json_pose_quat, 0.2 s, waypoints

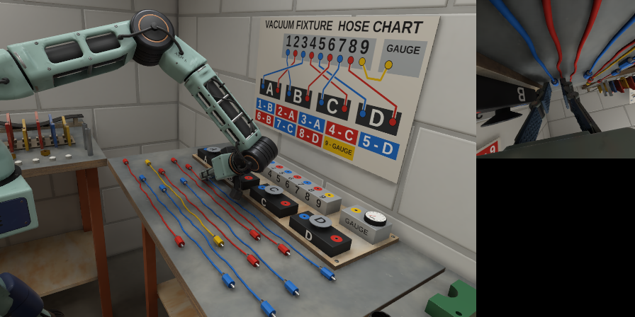R 584 5 875, 15 83 -53, -98 18 0, 24. Base. Camera -4 -705 1287, 66 66 -36, 72 -69 6
{"arm": {"position": [0.584, 0.005, 0.875], "rotation": [0.372, -0.559, 0.672, 0.311], "gripper": 0.024}, "base": [0.000, 0.000, 0.000]}

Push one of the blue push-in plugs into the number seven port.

{"arm": {"position": [0.584, 0.005, 0.873], "rotation": [0.371, -0.559, 0.674, 0.311], "gripper": 0.000}}
